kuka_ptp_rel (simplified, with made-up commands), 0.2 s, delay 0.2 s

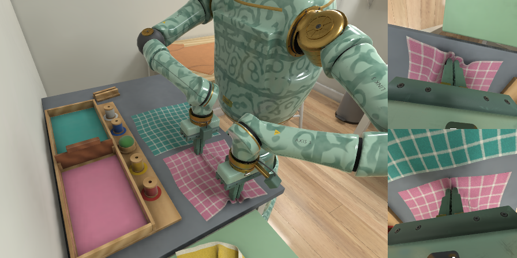R joints 82 -8 -102 92 -138 98 -18, 335 112 13, 0 0 -100, -100 -1 0, 2. L joints 49 74 -68 132 89 -93 -4, 334 307 13, 1 -1 -100, 100 0 1, 2. Torso joints 275. Base. Camera 639 601 545, -40 -68 -61, -88 48 4

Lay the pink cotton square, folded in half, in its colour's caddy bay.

R: PTP_REL {A1 2.10, A2 0.54, A3 2.65, A4 2.35, A5 0.40, A6 3.44, A7 -0.83}
R: GRIP(0.0)
L: PTP_REL {A1 2.93, A2 1.54, A3 1.30, A4 2.47, A5 5.08, A6 -3.31, A7 1.64}
L: GRIP(0.0)
